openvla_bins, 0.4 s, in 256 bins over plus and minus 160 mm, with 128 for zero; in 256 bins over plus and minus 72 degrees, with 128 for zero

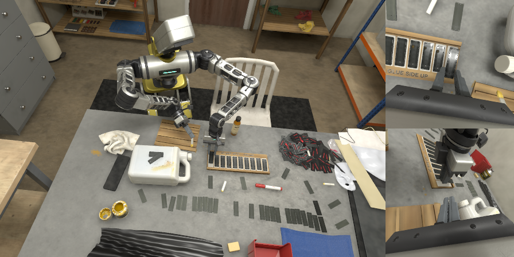R -4 40 1265, 55 84 -1, -17 11 -98, 1. L 104 128 1270, -8 80 59, -99 -12 3, 23. Base. Camera 1848, 4 -59 -81

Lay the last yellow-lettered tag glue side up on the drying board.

123 124 119 98 95 126 1 128 130 126 129 126 124 31 128 128 128
